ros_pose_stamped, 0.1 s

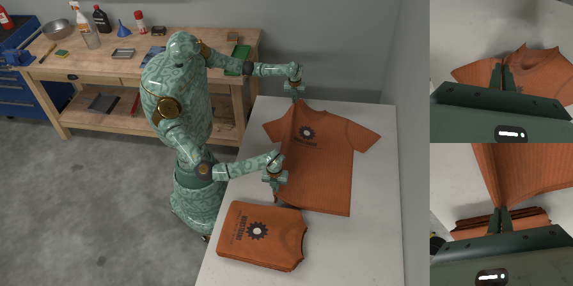R 558 -321 105, 1 0 -100, 100 0 1, 4. L 557 304 107, 1 0 -100, 100 -1 1, 5. Base. Camera 765 -1321 1486, -29 64 -71, 95 28 -14
right_pose: {position: {x: 0.5577, y: -0.3210, z: 0.1052}, orientation: {x: 0.706, y: 0.709, z: 0.006, w: 0.004}}
right_gripper: {position: 0.0041}
left_pose: {position: {x: 0.5569, y: 0.3038, z: 0.1069}, orientation: {x: 0.711, y: 0.703, z: 0.004, w: 0.002}}
left_gripper: {position: 0.0055}
base: {forward: 0.0000, left: 0.0000, turn_left: 0.000}

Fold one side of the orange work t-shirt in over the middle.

right_pose: {position: {x: 0.5577, y: -0.3213, z: 0.1367}, orientation: {x: 0.706, y: 0.708, z: 0.011, w: 0.010}}
right_gripper: {position: 0.0007}
left_pose: {position: {x: 0.5566, y: 0.3045, z: 0.1382}, orientation: {x: 0.711, y: 0.703, z: 0.014, w: 0.009}}
left_gripper: {position: 0.0071}
base: {forward: 0.0001, left: 0.0000, turn_left: 0.000}
